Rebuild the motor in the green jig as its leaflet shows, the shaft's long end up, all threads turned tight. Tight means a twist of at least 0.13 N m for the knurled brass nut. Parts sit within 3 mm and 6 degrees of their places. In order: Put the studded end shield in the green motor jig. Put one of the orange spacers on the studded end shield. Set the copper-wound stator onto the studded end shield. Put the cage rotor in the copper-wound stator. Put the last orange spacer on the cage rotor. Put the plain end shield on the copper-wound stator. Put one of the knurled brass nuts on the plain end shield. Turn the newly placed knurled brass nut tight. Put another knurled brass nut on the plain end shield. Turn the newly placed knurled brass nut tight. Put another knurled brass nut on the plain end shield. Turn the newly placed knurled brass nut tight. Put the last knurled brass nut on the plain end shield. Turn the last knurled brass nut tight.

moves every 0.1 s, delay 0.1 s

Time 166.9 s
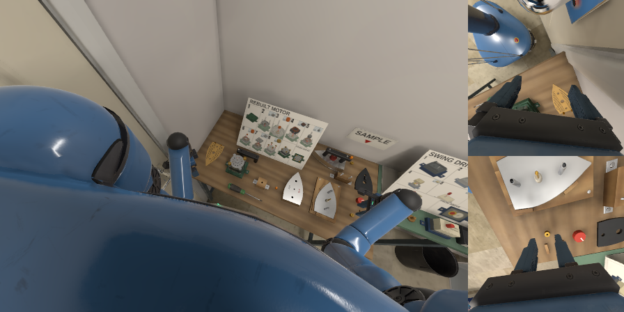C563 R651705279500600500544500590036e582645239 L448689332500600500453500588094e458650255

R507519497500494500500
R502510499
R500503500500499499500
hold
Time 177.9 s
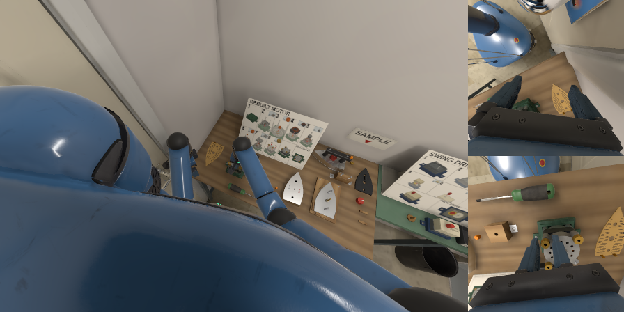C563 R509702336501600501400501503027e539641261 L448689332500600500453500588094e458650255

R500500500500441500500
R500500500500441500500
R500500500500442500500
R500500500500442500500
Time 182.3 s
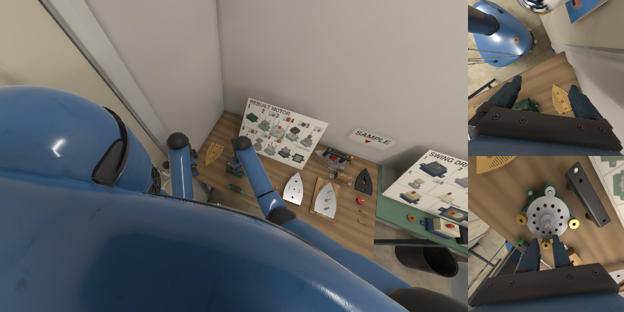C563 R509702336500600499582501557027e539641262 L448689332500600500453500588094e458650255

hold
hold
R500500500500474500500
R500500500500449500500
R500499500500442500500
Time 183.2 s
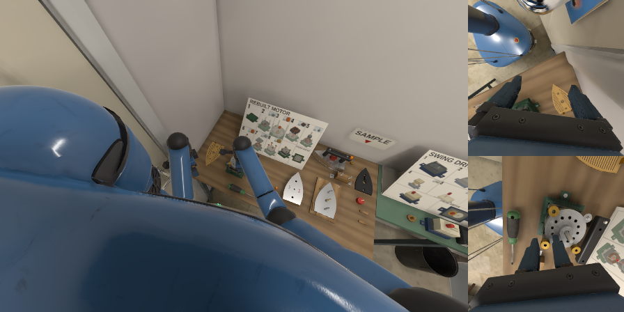C563 R509702336501600500481501598027e539641262 L448689332500600500453500588094e458650255

R500500500500441500500
R500500500500441500500
R500499500500441500500
R500500500500442500500
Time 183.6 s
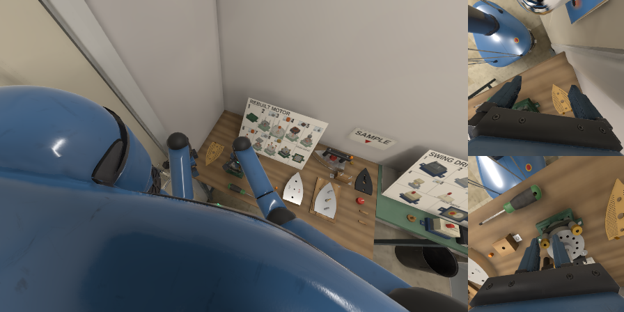C563 R509702336501600500411500545027e539641261 L448689332500600500453500588094e458650255

R500500500500442500500
R501500500500441500500
R500499500500441500500
R500499500500441500500
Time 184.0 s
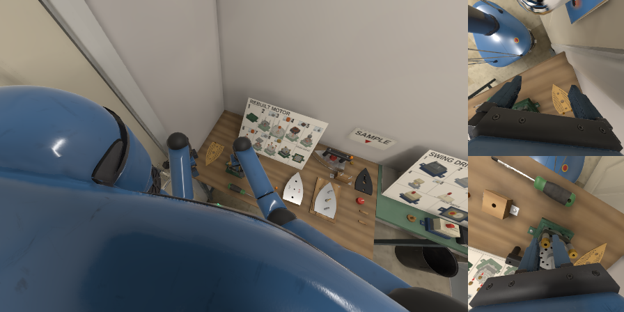C563 R509702336500600501409500458027e539641261 L448689332500600500453500588094e458650255

R500500500500442500500
R500500500500442499500
R500500500500441499500
R499499499500441500500
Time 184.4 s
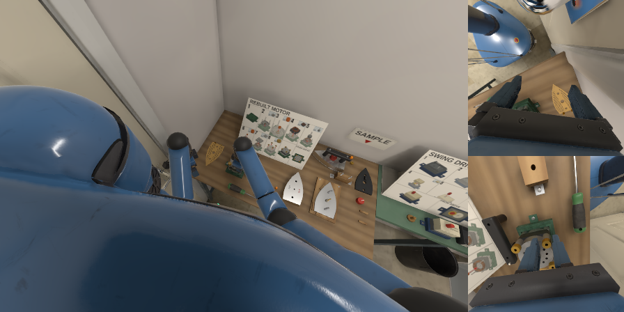C563 R509702336500600501476501403027e539641261 L448689332500600500453500588094e458650255

R500499499500442500500
R500500500500441500500
R500500500500441500500
R500500500500442500500
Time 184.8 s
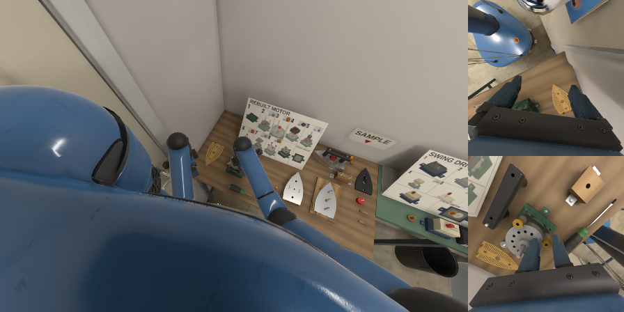C563 R509702336499600500570500428027e539641262 L448689332500600500453500588094e458650255

R500500500500442500492
R500500500500441500500
R500500499500450500482
R500500499500491500500
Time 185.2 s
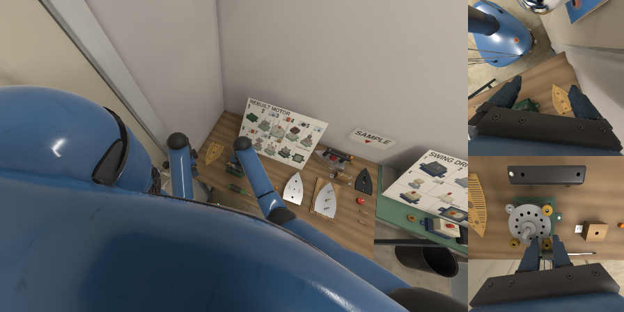C563 R509702336500600499600500497018e539641262 L448689332500600500453500588094e458650255

R499500500500535500500
R499500500500555500500
R499499500500559500500
R499500500501559500500
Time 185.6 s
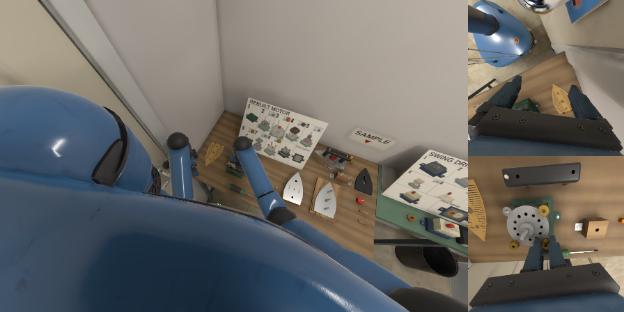C563 R509702336500600500586500449016e539641262 L448689332500600500453500588094e458650255

R499500500501559500500
R499499500500559501500
R499499501500560501500
R499499501500559500500
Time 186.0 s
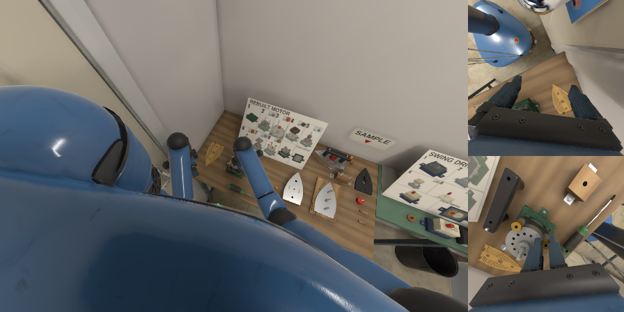C563 R509702335500600500514500401016e539641261 L448689332500600500453500588094e458650255

R499500501501559500500
R499499501501559500500
R499499501500559500500
R499500502500559500500
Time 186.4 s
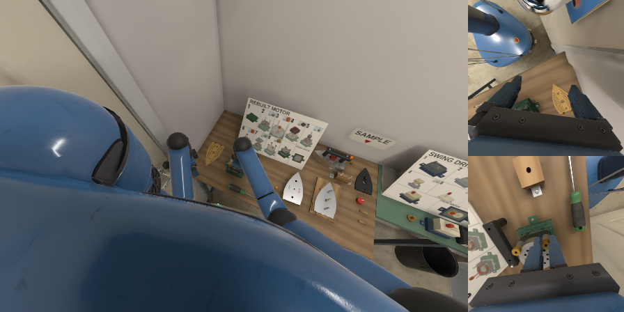C563 R509702335500600500431501428016e539641261 L448689332500600500453500588094e458650255

R499500502501559500500
R499500501501559500500
R499499501501558500500
R500499501500558500500
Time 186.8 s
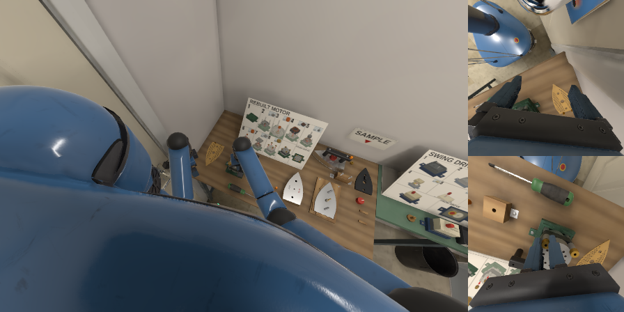C563 R509702335501600500402501520016e539641262 L448689332500600500453500588094e458650255

R500500501500559500500
R500499501501559500500
R500499501501559500500
R500499501501559500500
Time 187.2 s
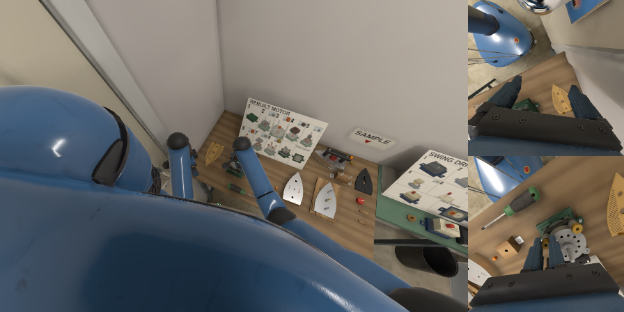C563 R509702335501600500445501584016e539641262 L448689332500600500453500588094e458650255

R500499501501559500500
R500499501500558500500
R500499501500559500508
R500500501501559500500
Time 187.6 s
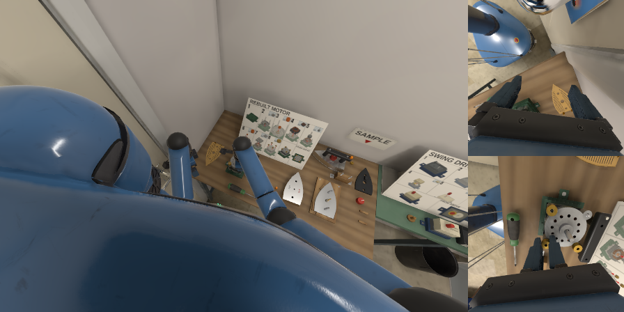C563 R509702336500600499532501595016e539641262 L448689332500600500453500588094e458650255

R500500501501550500511
R500499500500509500500
R500500499500465500500
R500500500500445500500
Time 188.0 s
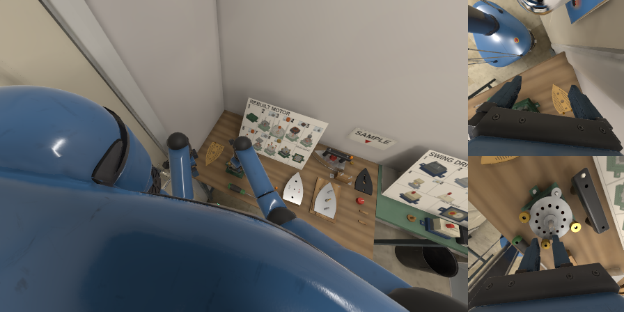C563 R509702336500600499564501577027e539641262 L448689332500600500453500588094e458650255

R500500499500441500500
R500500499500441500500
R500500500500441500500
R500500500500442500500
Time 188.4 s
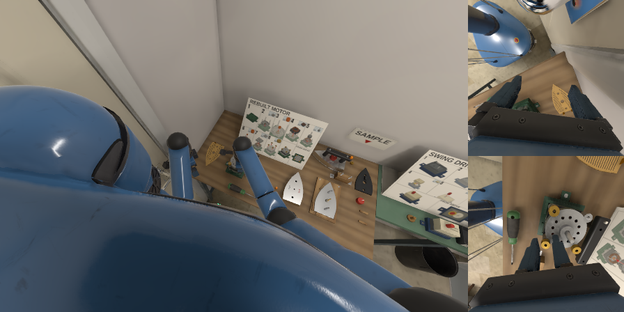C563 R509702336500600500480500598027e539641262 L448689332500600500453500588094e458650255

R500500500500442500500
R500500500500441500500
R500499500500441500500
R500500500500441500500
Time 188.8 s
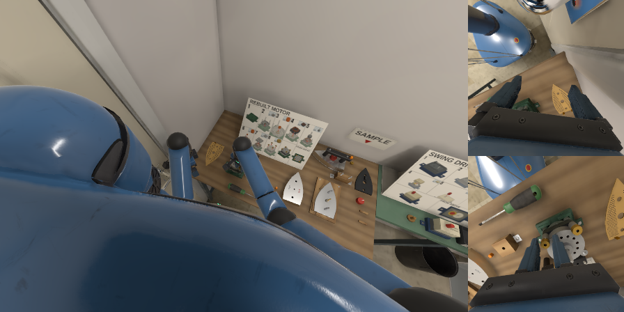C563 R509702336500600500411500545027e539641261 L448689332500600500453500588094e458650255

R500500500500442500500
R500500500500442500500
R500499500500441500500
R500499500500441500500
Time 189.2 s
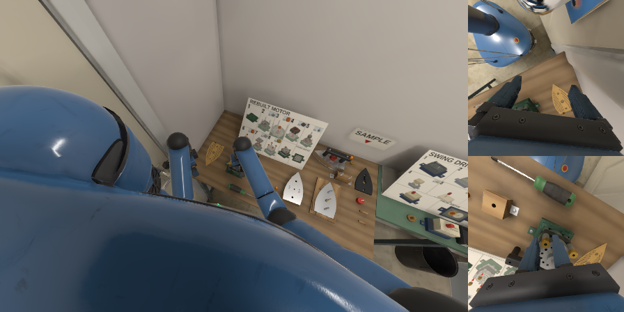C563 R509702336500600500414500449027e539641261 L448689332500600500453500588094e458650255

R500500500500442500500
R500500499501442500500
R500500499501441500500
R500500500500441499500
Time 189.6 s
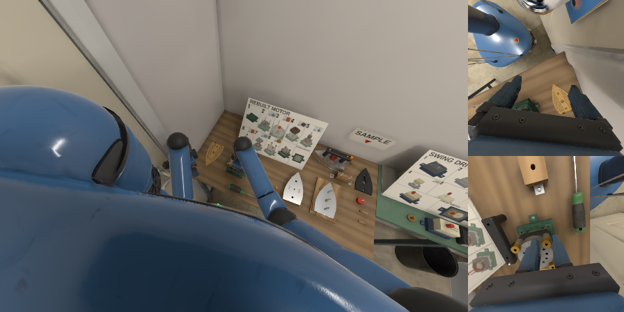C563 R509702335499600501475501403027e539641261 L448689332500600500453500588094e458650255

R500499500500441499500
R500499500500441500500
R500500500500442500500
R500500500500442500500
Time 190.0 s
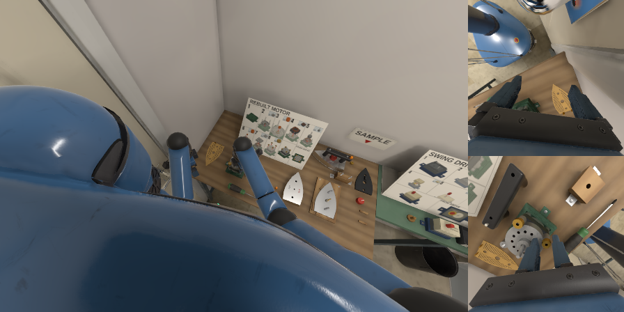C563 R509702336499600500569500428027e539641261 L448689332500600500453500588094e458650255

R500500500500441500482
R500500500500441500500
R500500499500446500500
R500500499500467500500
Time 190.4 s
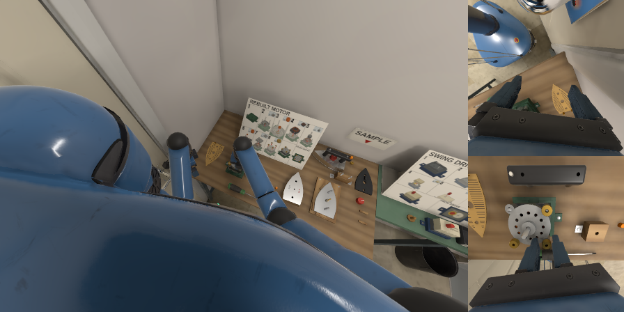C563 R509702336500600500600500497027e539641262 L448689332500600500453500588094e458650255

R500500500500488500500
R500499500
hold
hold
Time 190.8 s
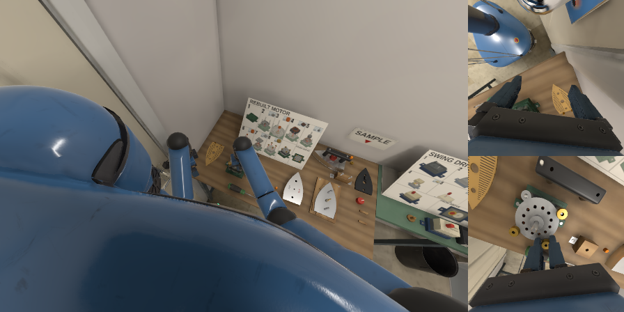C563 R509702335500600500598500517016e539641262 L448689332500600500453500588094e458650255

hold
R500499500500500500504
R500499500500504500500
R499499500500525500500
R499499500500547500500
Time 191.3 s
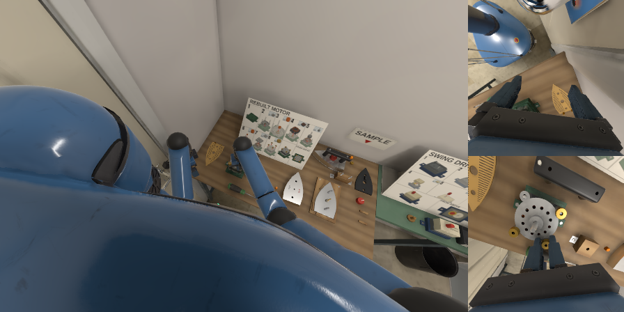C563 R509702336500600500600500501016e539641262 L448689332500600500453500588094e458650255

R499499500500557500500
R499499500500559500500
R499499500500559500500
R499499500500559500500
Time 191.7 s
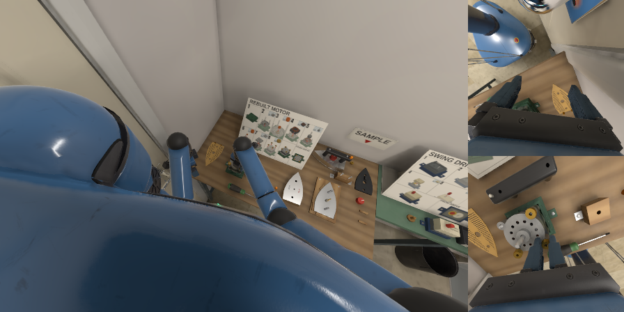C563 R509702335500600500564500423016e539641261 L448689332500600500453500588094e458650255

R499499501500559500500
R499499501500558500500
R499499501501558500500
R499499501501559500500
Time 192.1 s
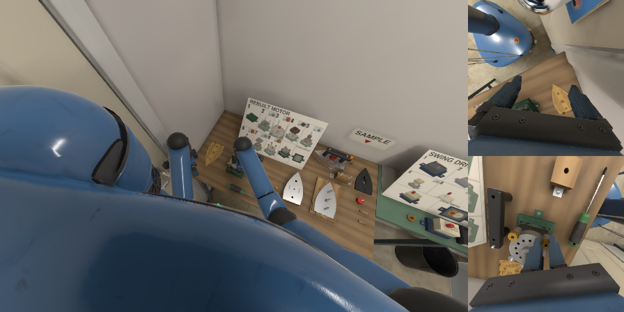C563 R509702336500600500480500402016e539641261 L448689332500600500453500588094e458650255

R499499501500559500500
R499499501500558500500
R499499501501559500500
R499499502501559500500
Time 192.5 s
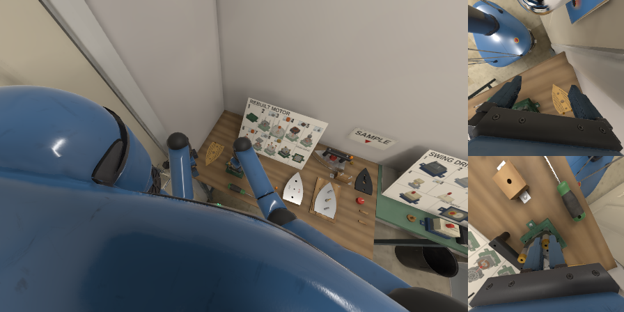C563 R509702335500600500411501455016e539641261 L448689332500600500453500588094e458650255

R499499502500559500500
R499499502500558500500
R500499502501558500500
R500499502501559500500
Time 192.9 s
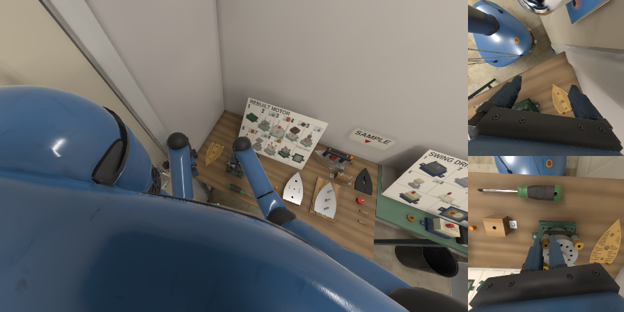C563 R509702335501600500409501542016e539641262 L448689332500600500453500588094e458650255

R500499501501559500500
R500499501501559500500
R500499501500558500500
R500499501500559500500
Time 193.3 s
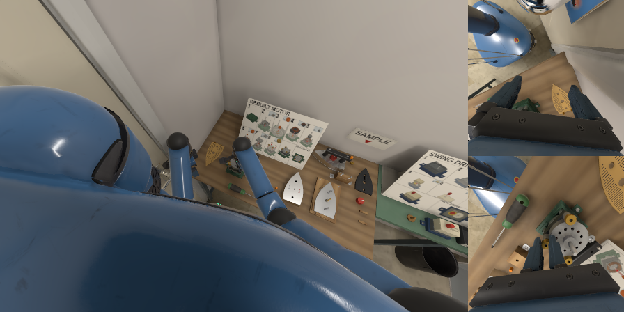C563 R509702335500600499476501597016e539641262 L448689332500600500453500588094e458650255

R500499501500559500500
R500499501500558500508
R500499501500559500500
R500499500500551500511
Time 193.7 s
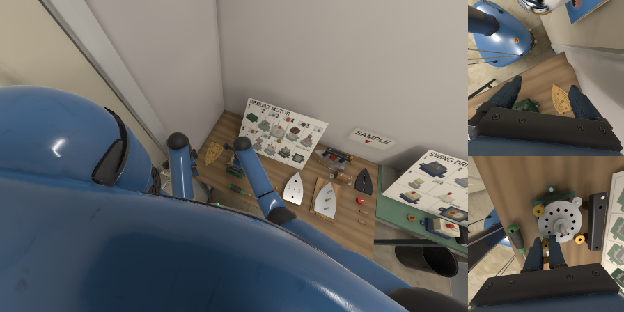C563 R509702336500600499561501579016e539641262 L448689332500600500453500588094e458650255

R500499500500509500500
R500500500500464500500
R500501500500445500500
R500500499500441500500
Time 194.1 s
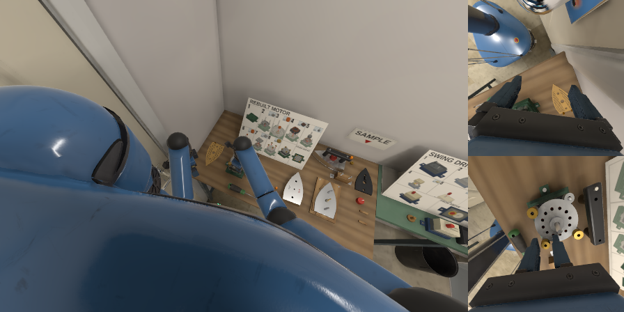C563 R509702336500600499536501593027e539641262 L448689332500600500453500588094e458650255

R500500499500441500500
R500500499500441500500
R500500500500441500500
R500500500500442500500
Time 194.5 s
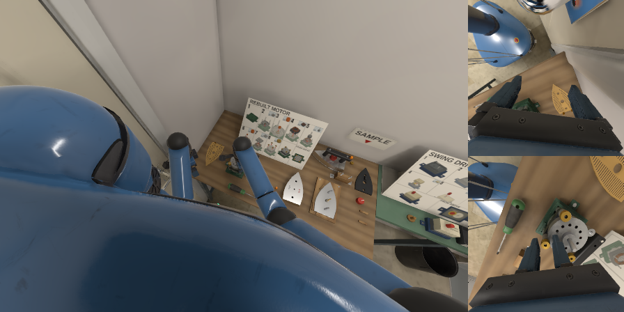C563 R509702336500600500449500586027e539641262 L448689332500600500453500588094e458650255

R500500500500442500500
R500499500500441500500
R500499500500441500500
R501500500500441500500
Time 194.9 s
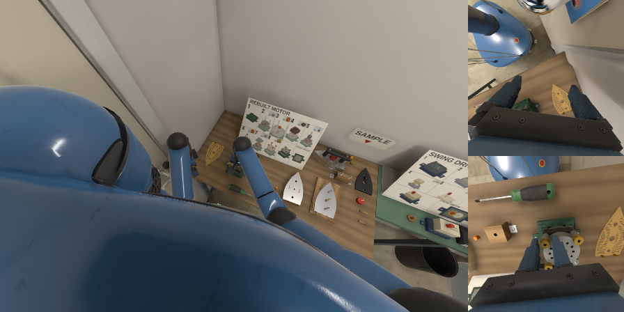C563 R509702336500600500400500502027e539641262 L448689332500600500453500588094e458650255

R500500500500442500500
R500500500500442500500
R500500500501441500500
R500500500501441500500
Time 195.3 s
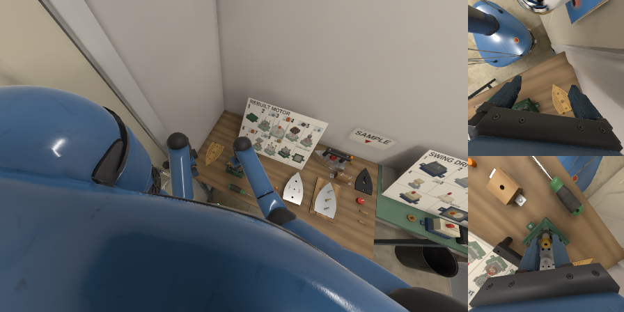C563 R509702336500600501428500431027e539641261 L448689332500600500453500588094e458650255

R500499500500442500500
R500499500500442499500
R500499500500442499500
R499500499500441500500
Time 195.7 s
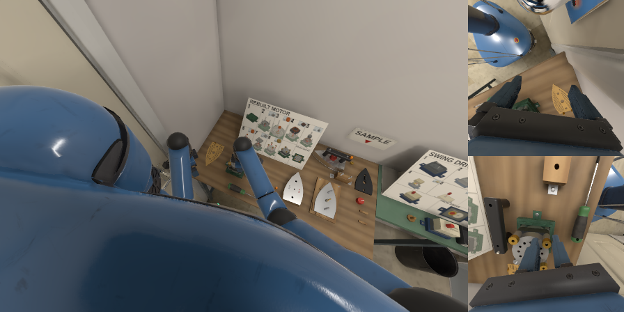C563 R509702336500600500520500402027e539641261 L448689332500600500453500588094e458650255

R500500500500441500500
R500500500500441500500
R500499500500441500500
R500500499500441500492
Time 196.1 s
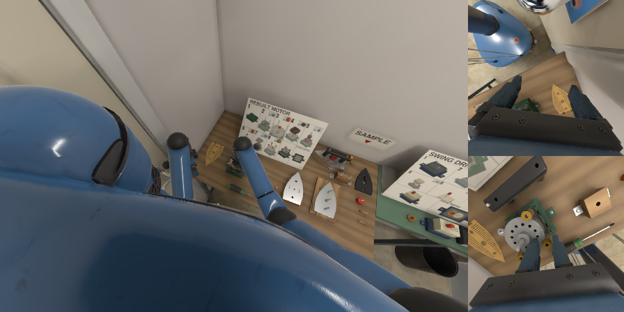C563 R509702336499600500589500455027e539641262 L448689332500600500453500588094e458650255

R500500499500442500500
R500500500500450500483
R500500500500491500500
R499500500500535500500
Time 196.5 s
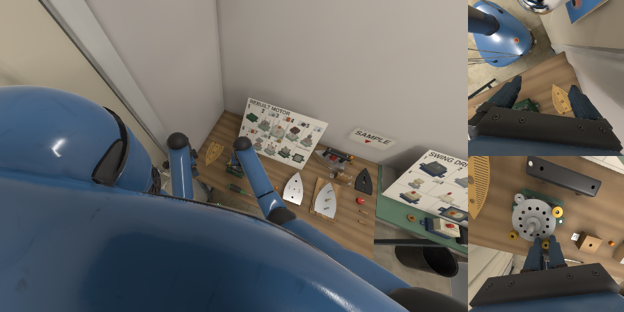C563 R509702336500600499600500499016e539641262 L448689332500600500453500588094e458650255

R499500500500555500500
R499500500501559500494
R499500500501559500500
R499500501500559500500
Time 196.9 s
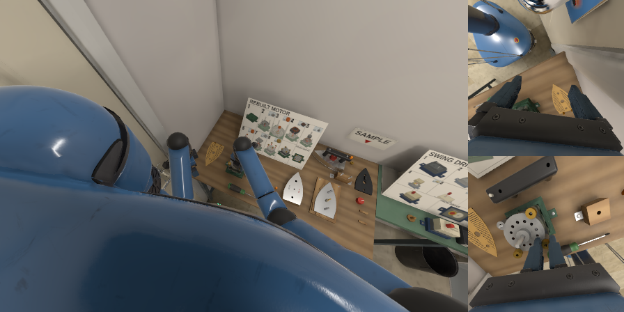C563 R509702335500600500556500417016e539641261 L448689332500600500453500588094e458650255

R499500501500559501500
R499500501501559500500
R499500501500560500500
R499500501500560501500
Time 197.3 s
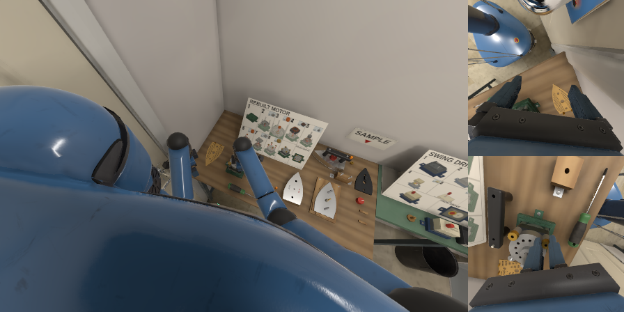C563 R509702336500600500480500402016e539641262 L448689332500600500453500588094e458650255

R499500501501559500500
R499500501501559500500
R499500501501559500500
R499500501501559500500
